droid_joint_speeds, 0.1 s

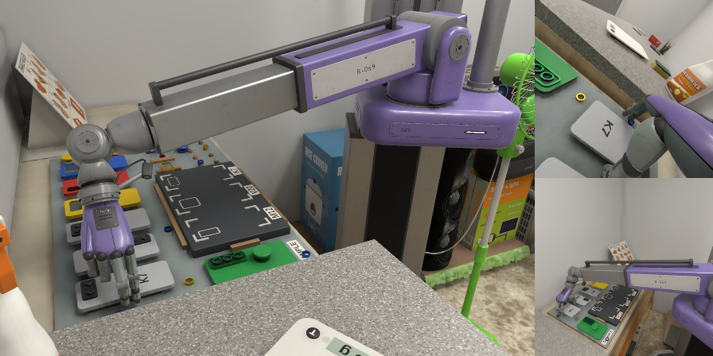R joints 58 81 259 38 -81 -94, 532 -548 37, 1 0 -100, 87 50 0, 84, tips 15 -2 122, 24 97 121, 6 98 123, -9 32 79, -18 32 71. Torso joints 696. Base. Camera 1094 -257 526, -89 -8 -45, -9 100 0

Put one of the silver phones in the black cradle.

[0.00, -0.01, 0.002, 0.00, 0.01, -0.01, 0.10, 0.000, 0.000, 0.000, 0.000, 0.000, 0.000, 0.000, 0.000, 0.000, 0.000, 0.000, 0.000, 0.000, 0.000, 0.000, 0.000, 0.000, 0.000, 0.00]
